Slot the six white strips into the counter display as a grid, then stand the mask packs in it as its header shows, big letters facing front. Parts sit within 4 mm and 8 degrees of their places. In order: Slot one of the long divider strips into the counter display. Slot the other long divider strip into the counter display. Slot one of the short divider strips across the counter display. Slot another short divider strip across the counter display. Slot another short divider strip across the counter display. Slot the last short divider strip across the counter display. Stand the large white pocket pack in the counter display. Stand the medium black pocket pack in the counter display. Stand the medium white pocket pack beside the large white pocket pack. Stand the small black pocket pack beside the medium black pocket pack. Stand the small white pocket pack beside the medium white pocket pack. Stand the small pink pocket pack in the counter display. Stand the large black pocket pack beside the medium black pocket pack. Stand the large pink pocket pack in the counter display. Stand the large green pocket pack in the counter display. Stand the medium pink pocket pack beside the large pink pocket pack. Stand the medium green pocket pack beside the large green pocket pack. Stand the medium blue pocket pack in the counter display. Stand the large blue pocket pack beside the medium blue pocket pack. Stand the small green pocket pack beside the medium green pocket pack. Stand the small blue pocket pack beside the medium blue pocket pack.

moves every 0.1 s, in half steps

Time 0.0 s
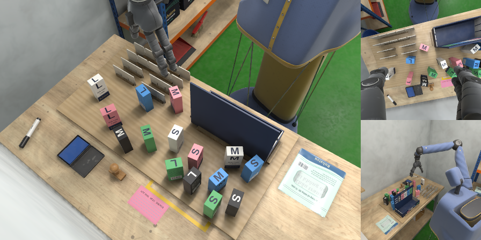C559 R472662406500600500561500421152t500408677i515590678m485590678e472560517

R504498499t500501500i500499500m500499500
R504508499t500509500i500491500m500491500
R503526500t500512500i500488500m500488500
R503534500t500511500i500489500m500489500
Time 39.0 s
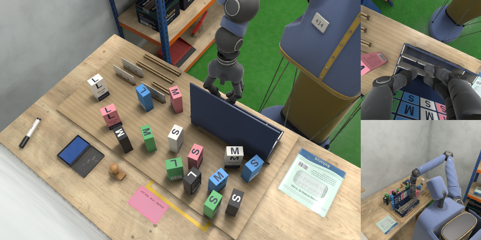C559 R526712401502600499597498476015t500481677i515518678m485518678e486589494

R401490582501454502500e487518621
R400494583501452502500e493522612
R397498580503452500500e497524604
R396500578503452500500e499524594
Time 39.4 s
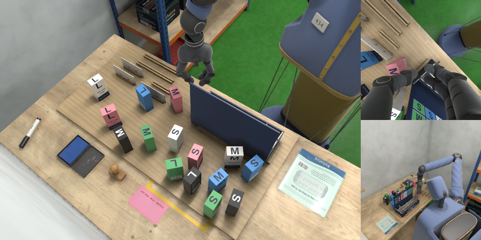C559 R503712419503600500599497512015t500480677i515518678m485518678e484593520

R396502575503452500500e501526586
R395504574501452502500e503526576
R392508573501454502500e504526568
R392510573502456503500e504522555
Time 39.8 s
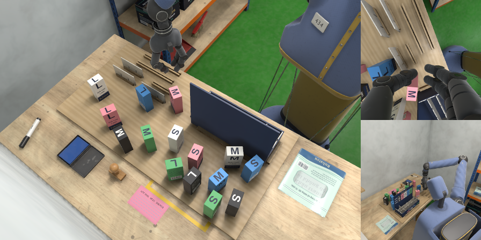C559 R479713436504600501589496546015t500480677i515518678m485518678e485599539

R393514570504456502500e501522544
R391516569504458502500e500522536
R389520566502462503500e498522527
R392524563502468503500e496522518
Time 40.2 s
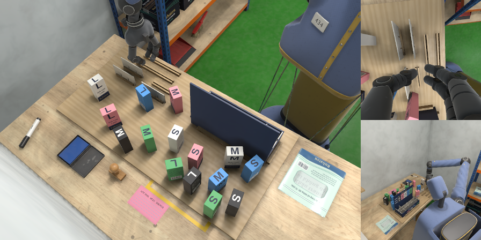C559 R454718451505600503570495571015t500480677i515518678m485518678e486604548

R406528552502474503500e493520508
R423530542502480503500e491518502
R450526526502486503500
R474520512501492504500
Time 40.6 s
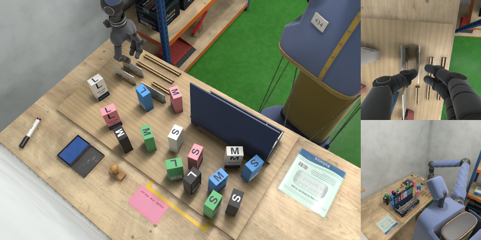C559 R439725459504600504560494580015t500480677i515518678m485518678e484607549

R491510505
R498500501
hold
hold
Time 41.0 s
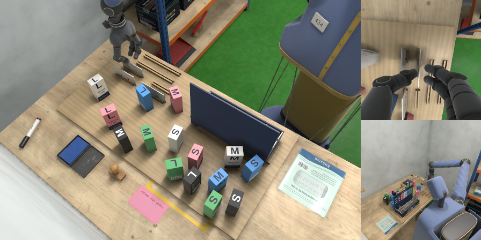C559 R438726459503600504559495580015t500480677i515518678m485518678e484608549

hold
hold
R502496499
hold
R503496498
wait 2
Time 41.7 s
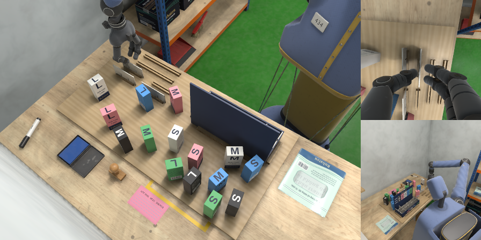C559 R438726459503600504559495580015t500480677i515518678m485518678e484608549

R503516500
R502534499t500504500i500495500m500495500
R502536499t500505500i500494500m500494500e485534497
R503526500500500500500t500505500e484542502
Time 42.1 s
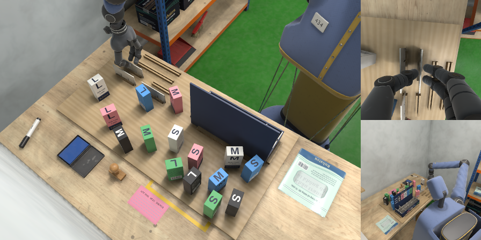C559 R438733459503600505559494580007t500484677i515514678m485514679e482612548

R504512499t500505500i500494500m500494500e490528503
R504502499500500500500t500505500i500494500m500494500e494516502
R504496499t500505500m500494500e497508500
Rt500502499i500498499m500498499
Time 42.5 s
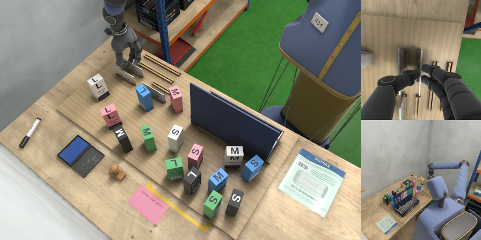C559 R438734459503600505559494580000t500487677i515510679m485510679e481615549

Rt500507497i500494497m500494497
Rt500512494i500490495m500491495
R503494500t500513493i500490495m500490495
R504474499t500514493i500489495m500489495
R513454497t500513494
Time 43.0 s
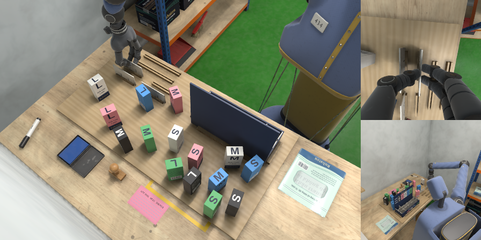C559 R439731459503600505559494580000t500489676i515509678m485509678e481614549

R546448487500506500500
R580450476500512500500e511480507
R601454464500520500500e508480501
R614458455500530497500e505482494
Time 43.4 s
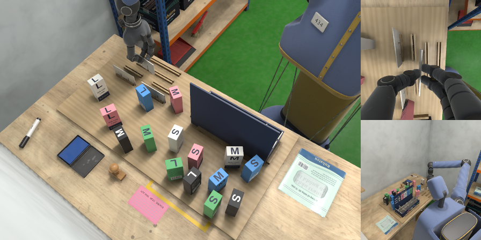C559 R456720453503600504569495572000t500489676i515509678m485509678e484610551

R619466448500538497500e502484483
R618470444500542497500e498484474
R617474439500546497500e496482465
R617476435499548498500e494480456
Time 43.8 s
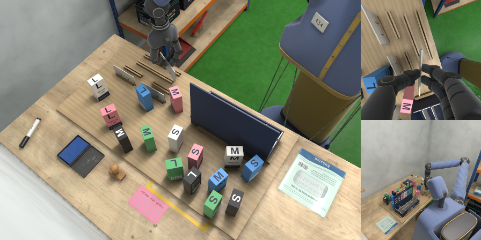C559 R482715441504600503589495546000t500489676i515509678m485509678e484604545

R616478431499550498500e492480448
R613478427500552497500e492478438
R612482423500554497500e492478428
R610486420499554498500e493480419
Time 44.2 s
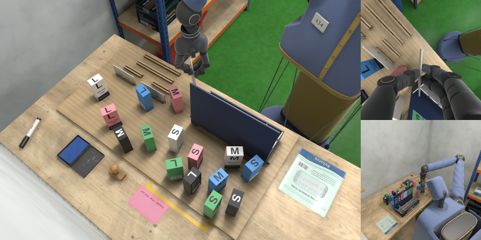C559 R506711425504600502600496508000t500489676i515509678m485509678e483598530

R605488416498554497500e497480414
R604490412498552497500e498482406
R601494409499550498500e499486394
R597498407499548498500e503490386
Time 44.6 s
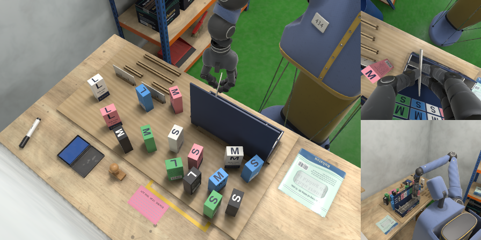C559 R528709406503600500595497469000t500489676i515509678m485509678e484591506

R594502402498544497500e508494383
R587508403498538497500e511500380
R573514411499530498500e511508390
R557518423499522498500e510514409
